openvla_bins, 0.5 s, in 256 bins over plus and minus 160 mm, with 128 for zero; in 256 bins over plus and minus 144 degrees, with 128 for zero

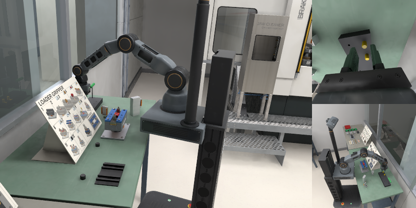R -443 -19 1636, -7 94 35, -100 -9 5, 32. Base. Camera 1516, 6 -94 -34

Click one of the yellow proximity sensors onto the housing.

126 146 135 128 129 128 78 128 128 128
